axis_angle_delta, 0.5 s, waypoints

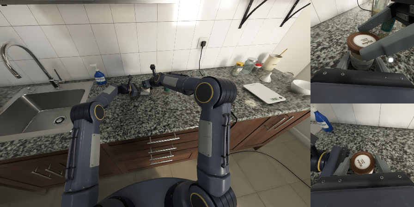R 721 -63 981, 74 38 -56, 41 -91 -7, 71. L 722 -60 919, 27 -87 -41, -96 -29 0, 61. Camera 55 -15 1431, 70 -13 -70, -18 -98 0

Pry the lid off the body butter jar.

right position: -10.0 -2.5 -1.6; rotation: -0.87 -0.50 -0.04 4.2; gripper: 6.1
left position: 0.0 0.0 0.0; rotation: 0.90 0.36 0.23 0.2; gripper: 5.1
